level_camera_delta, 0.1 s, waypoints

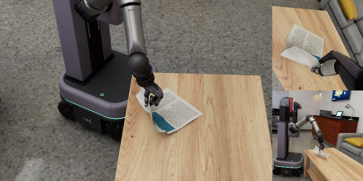R -8 1164 1218, -35 93 -8, 93 35 6, 0, tips 12 34 105, 14 45 106, 5 37 58, -9 35 51. Camera 1699, -3 67 74, 100 5 0

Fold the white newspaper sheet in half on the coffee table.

R510498502495500523501t501505497i501494498m500500500r500500500
